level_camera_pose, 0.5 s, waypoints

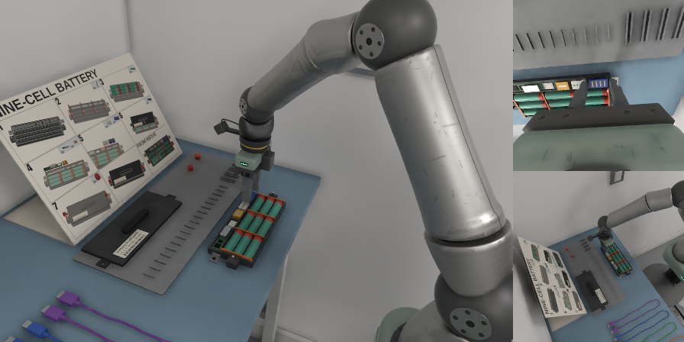R 27 542 752, 0 100 0, 36 0 93, 41. Camera 1379, 4 54 84, 100 -8 0
R507635438500600500536500593041

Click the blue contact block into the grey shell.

R507637438500600500536500593016
